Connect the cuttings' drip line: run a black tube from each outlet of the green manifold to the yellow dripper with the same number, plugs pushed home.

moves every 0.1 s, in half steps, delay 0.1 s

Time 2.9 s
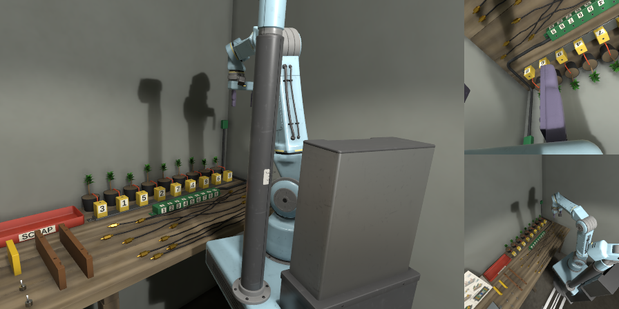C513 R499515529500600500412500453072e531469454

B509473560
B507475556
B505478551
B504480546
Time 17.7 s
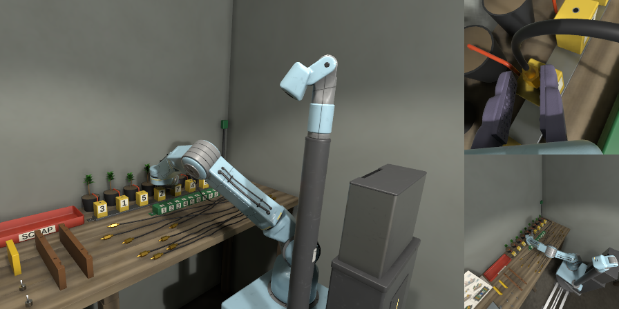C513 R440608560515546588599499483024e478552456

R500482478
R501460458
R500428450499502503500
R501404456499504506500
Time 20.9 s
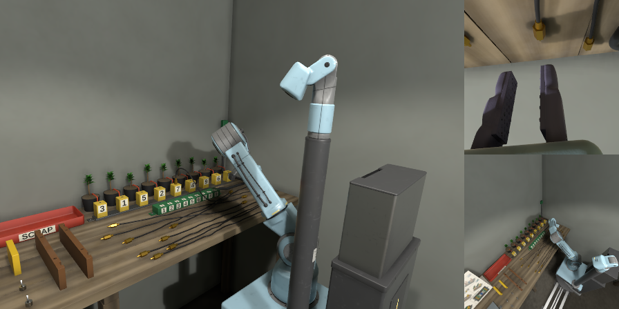C513 R528613585536586536428501569024e497545491

R506528513
hold
hold
hold
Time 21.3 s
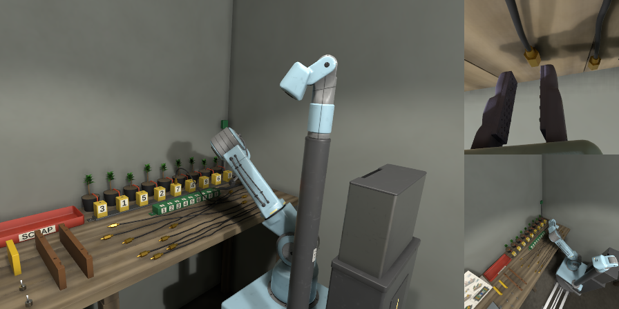C513 R529619587535587536428500570024e497547493

R508514509500508500500
R518528516499514498500e484534530
R517532515499510498500e487532528
R513526505
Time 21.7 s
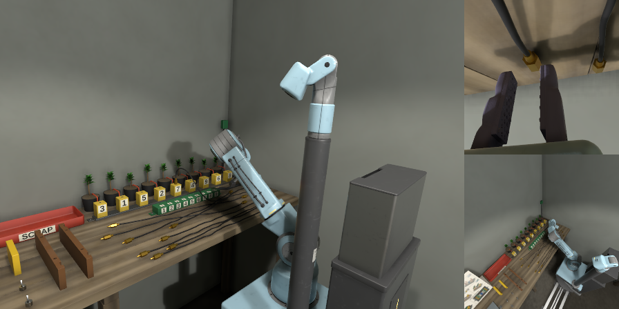C513 R531623590538587533433501574024e495552498

R506516501
hold
hold
R500500500500500500476
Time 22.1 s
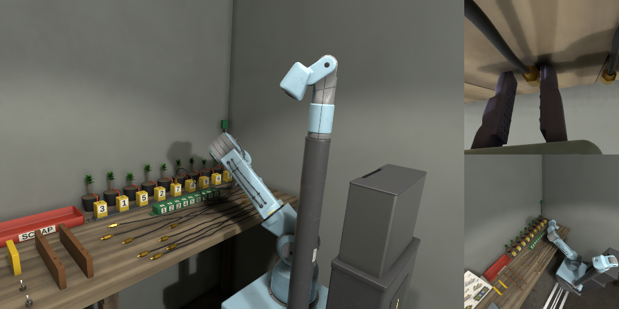C513 R532625590538587533433501575024e495552499

hold
hold
hold
hold
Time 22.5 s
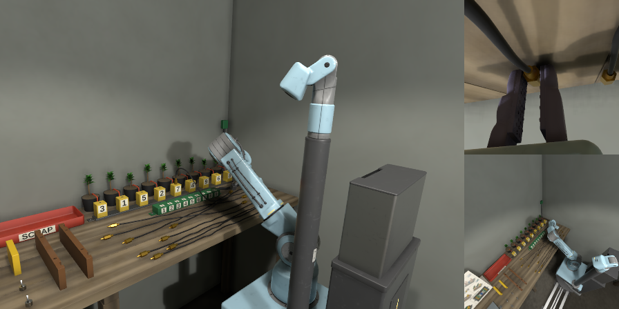C513 R532625590538587533433501575013e495552499

hold
hold
hold
R497474495499502506500
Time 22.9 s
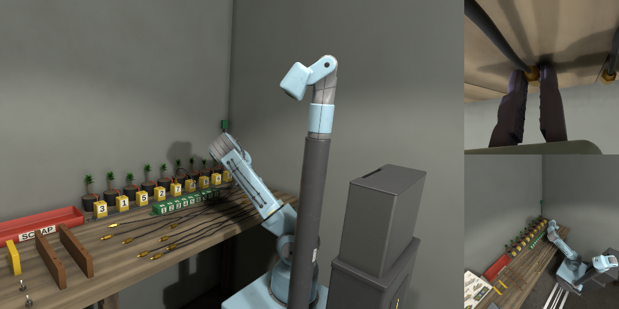C513 R532625590538587533433501575013e495552499

R489450488499504513500
R477444477498506526500
R463450467495510539500
R459450460494512548500
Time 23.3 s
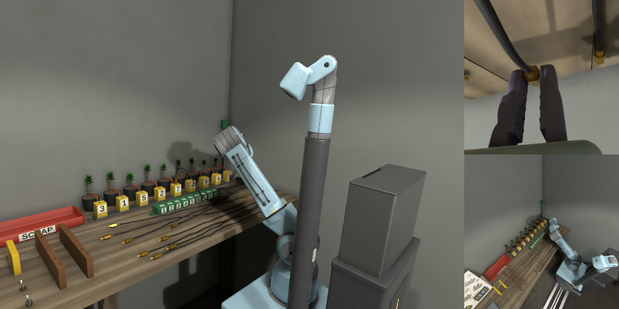C513 R527614585522593530438490578013e502542493

R459450460496510551500
R457452462496510551500
R456452460494510552500
R449456460493510551500
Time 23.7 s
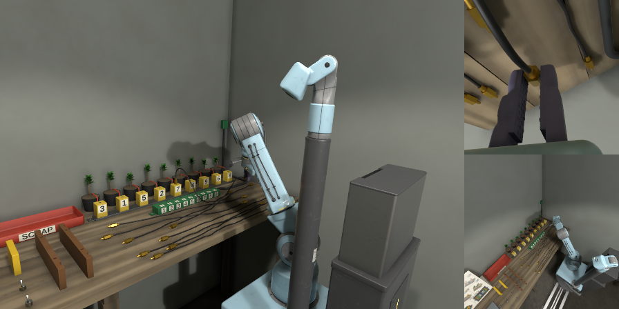C513 R518603576488596525452472583013e517530486

R446464459489508548500
R439476459485508546500
R437484461483508546500
R433492461478506542500
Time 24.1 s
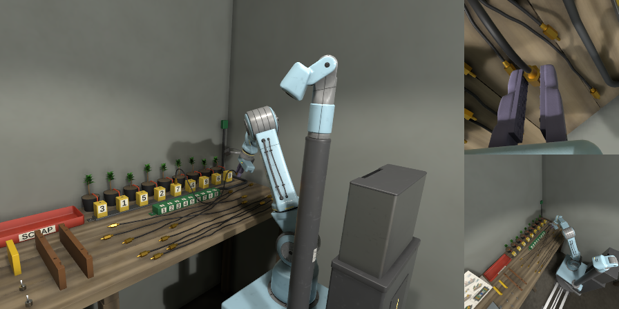C513 R505597567457588517469467589013e525525481

R431496459474506540500
R429498459473506538500
R429496459473506538500e491504504
R429498463471506536500
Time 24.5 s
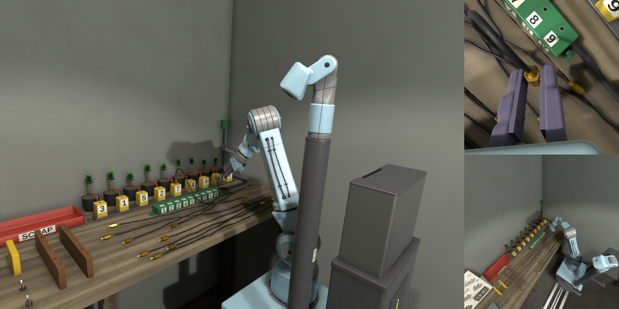C513 R490596558434575503482480596013e526525482

R430502465471508536500
R434514474473506535500
R437526485475504531500
R442534493483502521500
